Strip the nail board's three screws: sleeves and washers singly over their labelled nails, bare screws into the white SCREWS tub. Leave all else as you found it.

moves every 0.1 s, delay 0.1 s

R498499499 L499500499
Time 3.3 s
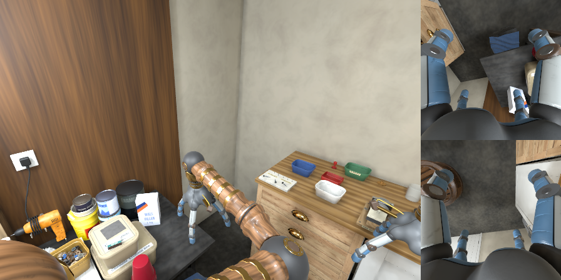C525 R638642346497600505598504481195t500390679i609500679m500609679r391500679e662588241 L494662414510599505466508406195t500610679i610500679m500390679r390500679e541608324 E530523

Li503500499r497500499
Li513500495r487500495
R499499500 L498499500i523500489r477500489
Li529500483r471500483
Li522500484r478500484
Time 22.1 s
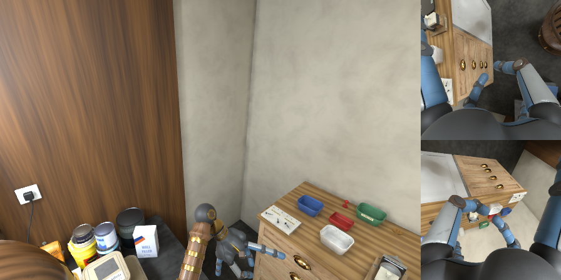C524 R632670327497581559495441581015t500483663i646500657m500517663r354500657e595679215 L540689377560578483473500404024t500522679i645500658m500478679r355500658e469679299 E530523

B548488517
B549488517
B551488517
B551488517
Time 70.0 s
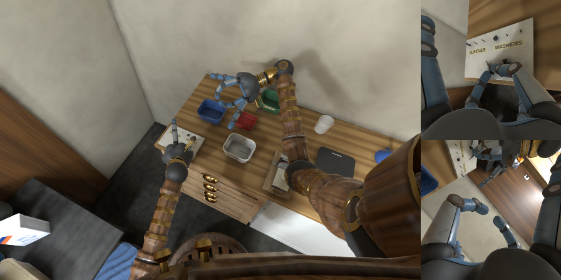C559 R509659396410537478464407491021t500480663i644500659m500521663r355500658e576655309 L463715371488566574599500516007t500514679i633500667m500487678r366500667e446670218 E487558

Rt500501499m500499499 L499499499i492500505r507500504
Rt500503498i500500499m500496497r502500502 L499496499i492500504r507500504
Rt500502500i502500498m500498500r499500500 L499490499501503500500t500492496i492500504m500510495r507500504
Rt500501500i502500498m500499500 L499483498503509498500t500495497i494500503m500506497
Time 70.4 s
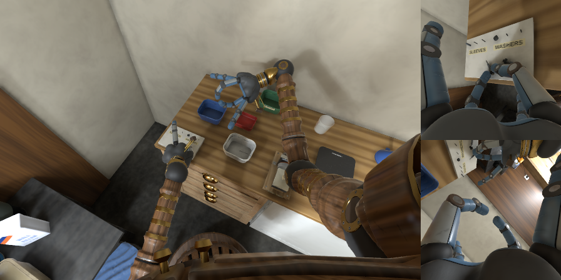C559 R509659396410537478464407491019t500481662i644500660m500520662r355500658e577655309 L463715371488566574599500516007t500514679i623500673m500487678r376500672e446670218 E487558

Rt500502499i501500499m500497498r502500501 L499480498505514496500t500496498i500500501m500505498r501500501
Rt500500501i503500497m500500501r500500499 L497479498506517496500i505500498m500506497r497500499
Rt500502499i503500498m500498499r500500499 L496480499507519495500t500494497i504500498m500509495
Rt500500501i505500495m500501502r495500496 L496479500508520495500i499500500m500510494r501500500
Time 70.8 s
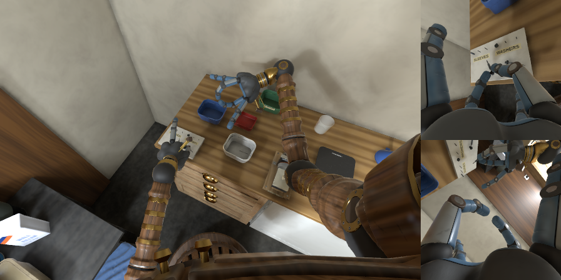C559 R509659396410537478464407491015t500483662i641500662m500517661r359500662e576655309 L463707371505562579600496497008t500514679i621500674m500486679r378500674e445670212 E487558

Rt500501500i504500496m500499500 L497480499507520495500t500493496i496500502m500511494r504500502
Rt500499501m500500501r497500497 L497480500507520495500t500492496i495500502m500512494r505500503
Rr496500496 L498479501508521495500t500491495i496500502r504500502
L498478502508522494500i497500502m500512493r504500502
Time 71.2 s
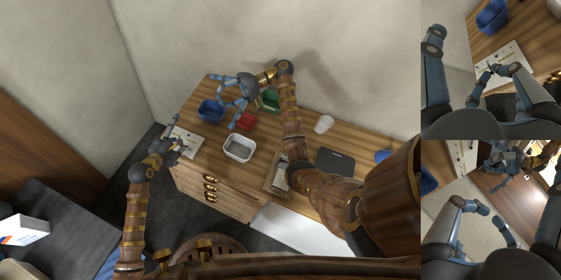C559 R510659396410537478464407491014t500483662i645500658m500517662r357500660e577655309 L463698371533552579594491466007t500514679i619500675m500487679r380500675e441670211 E487558

R498500498r497500497 L500478507508524493500
R497500498r497500497 L502477513509526493500
R490503497 L504477518509527493500
R481507494r497500497 L505478520509528493500
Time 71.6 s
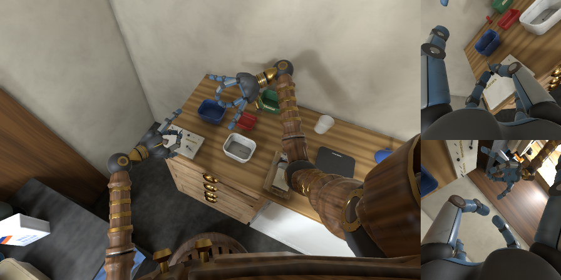C559 R509659396410537478464407491015t500483663i646500658m500517663r359500662e577655309 L465688374564538567575490435007t500513679i617500677m500487679r384500677e438671224 E487558

R474510492 L505478520509528494500
R471510491r497500497 L505478520509527494500
R474509491r497500497 L505480518508524494500
R480508493r497500497e497502498 L504483513506519496500
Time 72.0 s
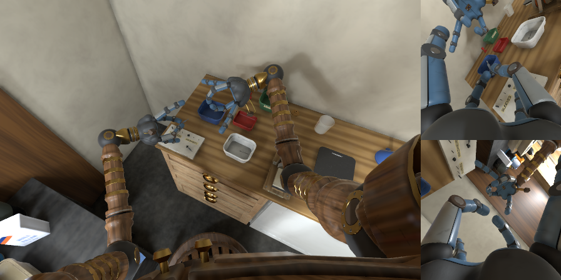C559 R499664393410537478464407491015t500483663i646500658m500517663r361500664e573657306 L468678382589522540542496409007t500513679i616500677m500487679r384500677e435668253 E487558

R487505495 L503489507503512498500
Rr495500496 L501495502
Rr494500495 L500498499t500493496i499500500m501510494r501500500
Lt500496498i501500499m501507497r499500499
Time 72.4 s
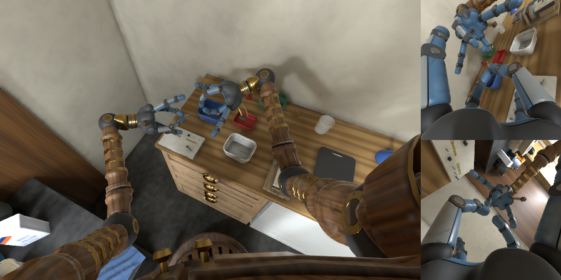C560 R493666391410537478464407491015t500483663i646500658m500517663r363500665e572658304 L470673385596516523524500403007t500513679i616500677m500487679r384500677e433663268 E487558

Rr495500496 Lt500497498i505500497m500506497r494500497
Rr495500496 Li508500496r491500496
Rr495500496 Lt500496498i508500496r491500496
R500499499r496500496 Li507500497r494500497
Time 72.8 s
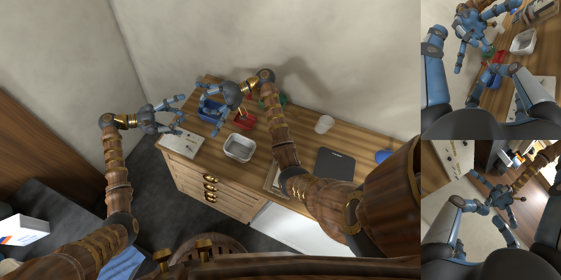C559 R493666391410537478464407491015t500483663i646500658m500517663r358500661e572658305 L470673386596517523524500403008t500514679i620500675m500486679r379500675e433663269 E487558

R500499499
Rr497500497
Rr497500497 Li501500499r498500499
hold
Lt500495497m500508496
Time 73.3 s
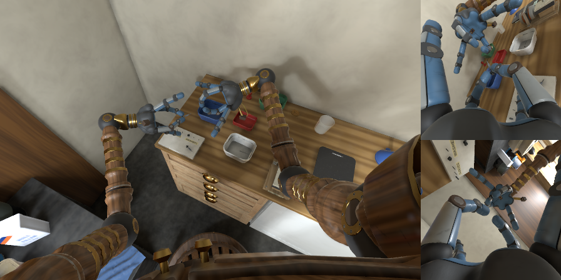C559 R493666391410537478464407491015t500483663i646500658m500517663r358500661e572658305 L470673386596517523524500403008t500514679i627500671m500486679r372500671e433663269 E487558

R495501497r497500497 Lt500494497i498500501m500509495r502500501
R489504496 Li495500503r503500502
R484506494r497500497 Li494500503r504500502
R482506494r497500497 Li494500503r504500502
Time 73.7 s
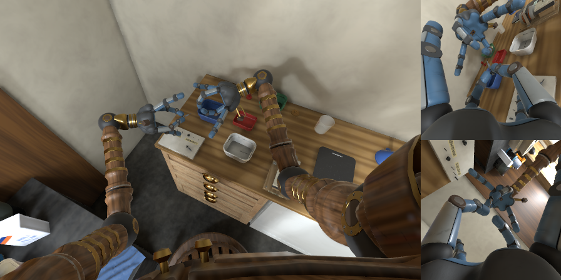C560 R490668391410537478464407491015t500483663i646500658m500517663r359500662e571659304 L470673386596517523524500403007t500514679i625500673m500487679r374500672e433663269 E487558

R482506494r497500497
R485505495r494500494 Lr504500502
R486505495r493500494 L500499499
R486505495
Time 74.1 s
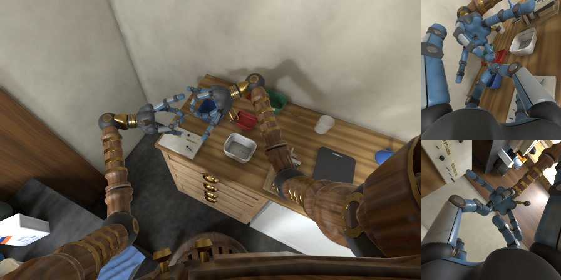C559 R483670389410537478464407491015t500483663i646500658m500517663r360500663e568659303 L470673386596517523524500403007t500514679i620500675m500487679r378500674e433663269 E487558

R486505495r495500496
R487505496r498500498
R489504496r499500499
R492502496
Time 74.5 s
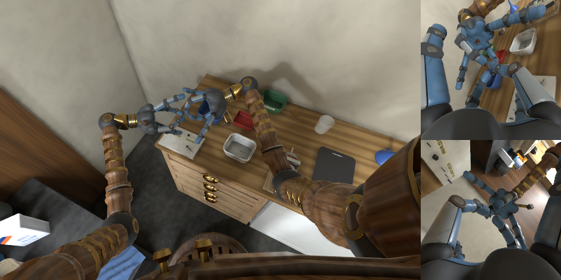C559 R476673387410537478464407491015t500483663i646500658m500517663r355500658e566660302 L470673386596517523524500403007t500514679i620500675m500487679r380500675e433663269 E487558

hold
hold
hold
hold
hold
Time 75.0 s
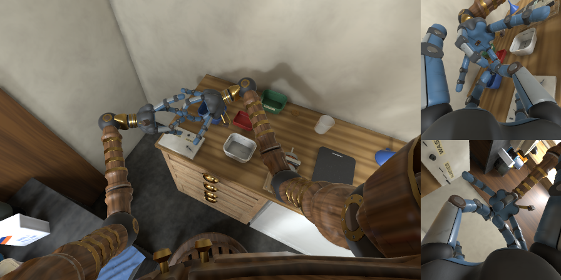C559 R475673387410537478464407491015t500483663i646500658m500517663r354500658e565660302 L470673386596517523524500403007t500514679i620500675m500487679r380500675e433663269 E487558

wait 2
Rt500505500m500495500
hold
Rt500505500m500495500
Rt500505500m500495500
Rt500505500m500495500
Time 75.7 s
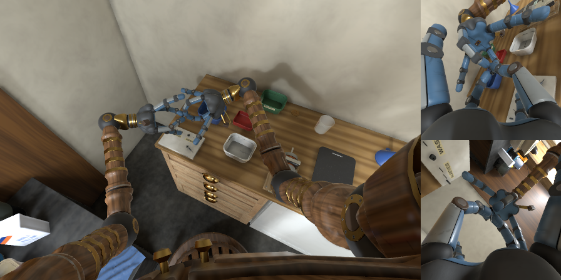C559 R475673387410537478464407491005t500488663i646500658m500512663r354500658e566660302 L470673386596517523524500403007t500514679i620500675m500487679r380500675e433663269 E487558

Rt500500499m500499499
Rt500501497i498500502m500496496r502500502
Rt500504495i493500506m500493493r506500505
Ri492500506m500493495r507500506
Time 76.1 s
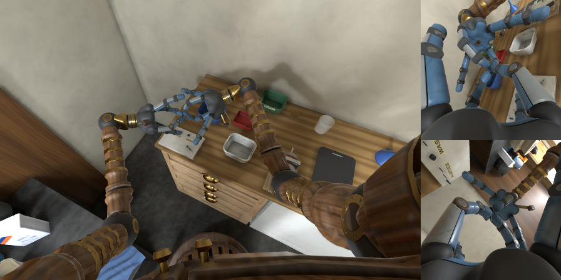C559 R475673387410537478464407491002t500489662i645500658m500511663r355500658e566660302 L470673386596517523524500403007t500514679i620500675m500487679r380500675e433663269 E487558

Rt500504498i492500506m500494496r508500506
Ri492500506r508500506
Ri492500505r508500506
Rt500504497i492500505r508500505
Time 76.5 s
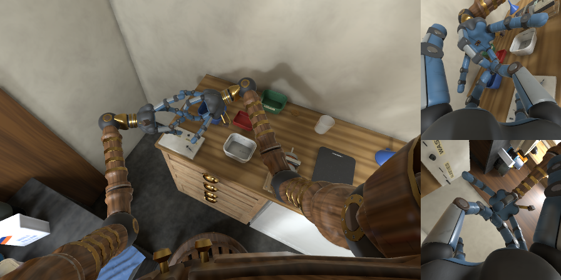C559 R475673387410537478464407491001t500490662i634500667m500511662r365500666e565660302 L470673386596517523524500403007t500514679i620500675m500487679r380500675e433663269 E487558

Ri492500505r508500505 Lt500497499m501504498
Ri492500505r508500505 Lt500499500m500501500
Ri492500505r508500505 Lt500501500m500499500
Ri491500504 Lt500502499m500498499
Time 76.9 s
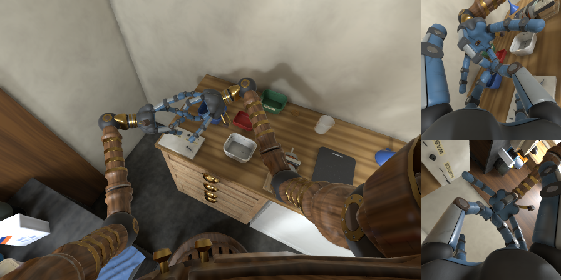C559 R475673387410537478464407491001t500490662i624500673m500511662r375500673e565660302 L470673386596517523524500403009t500515680i620500675m500486679r380500675e433663269 E487558

Lt500502499m500498499
Ri495500502 Lt500503500m500497500
Lt500502500i505500498r495500498
Li514500492r485500491
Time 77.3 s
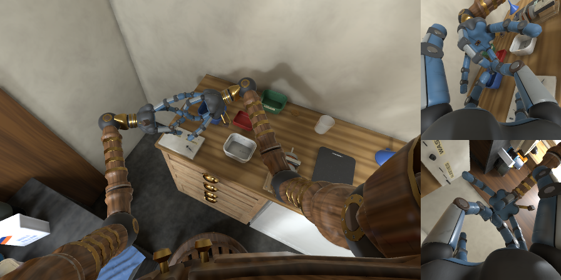C559 R475673387410537478464407491001t500490662i616500676m500511662r379500675e566660302 L470673386596517523524500403015t500518679i620500675m500483679r380500675e433663269 E487558

L500500499i516500490r484500490
L501501499i515500489r486500490
L501502499i512500491r488500491
L501502499i509500493r491500493
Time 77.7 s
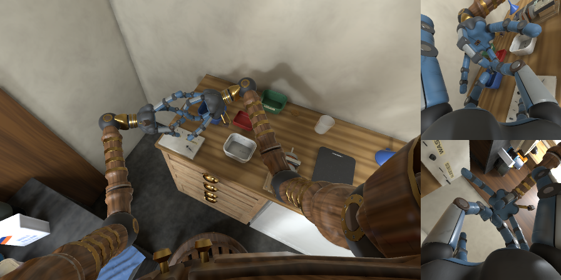C559 R475673387410537478464407491001t500490662i615500677m500511662r379500675e566660302 L470674386596517523524500403016t500518679i638500664m500482679r362500664e433663269 E487558

L501501499
Li502500498r498500498
L500500498
hold
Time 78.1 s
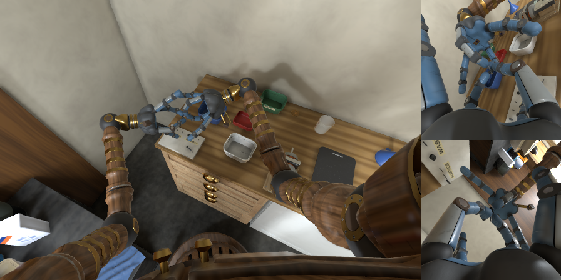C559 R475673387410537478464407491001t500490662i615500677m500511662r379500675e566660302 L471674386596517523524500403016t500518679i645500658m500482679r356500659e433663269 E487558

Lr497500497
Lt500495500m500505500r497500497
hold
Lt500495500m500506500
Lt500499499m500502499r497500497
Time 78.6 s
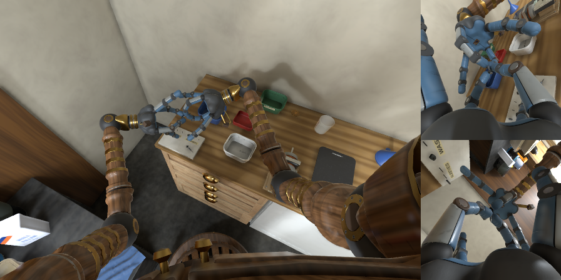C559 R475673387410537478464407491001t500490662i615500677m500511662r379500675e566660302 L470675386596517523524500403010t500515679i646500658m500485680r357500660e433663269 E487558

Lt500494496i498500502m500509494r498500498
Lt500489494i493500506m500516490r502500502
L500499499t500487492i492500506m500519488r506500505
Li492500506r508500506
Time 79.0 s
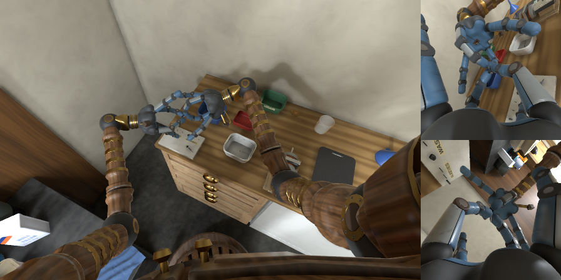C559 R475673387410537478464407491001t500490662i615500677m500511662r379500675e565660302 L471674386596517523524500403007t500514679i643500660m500487678r359500662e433663269 E487558

Li492500506r508500506
Li492500505r506500504
Li492500505r506500504
Li492500505r506500503
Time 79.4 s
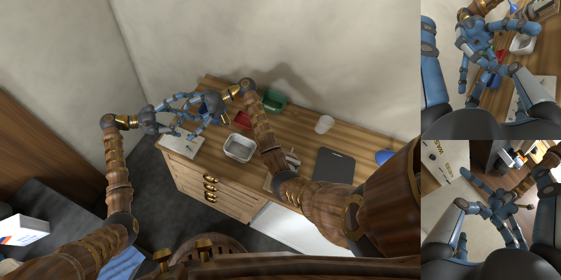C559 R475673387410537478464407491001t500490662i615500677m500511662r379500675e565660302 L471674386596517523524500403006t500513678i633500668m500487678r368500669e433663269 E487558

Li492500505r506500503
Li491500505r505500503
R499500498 Li491500504r507500504
R497500498
